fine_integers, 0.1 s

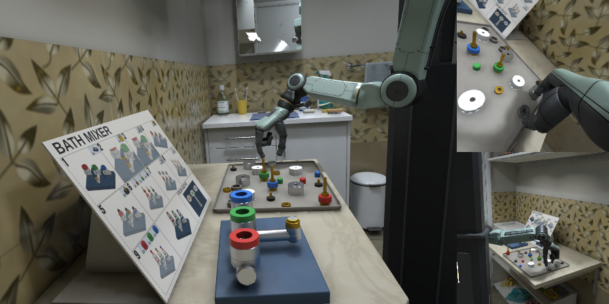R 146 -462 58, 0 0 -100, 76 -64 0, 27, tips 19 24 148, 20 88 150, 8 52 89, -13 49 79. Base. Camera 1104 140 337, -75 -62 -23, -63 78 -7
14560,-46168,5760,-28441,-13225,-7,2684,1950,2429,14834,1967,8798,14993,776,5249,8949,-1326,4859,7947,0,0,0

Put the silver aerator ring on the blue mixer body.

14532,-46082,4049,-28454,-13220,-4,2681,1960,2405,14835,1947,8808,14988,741,5267,8899,-1325,4866,7922,1,0,0
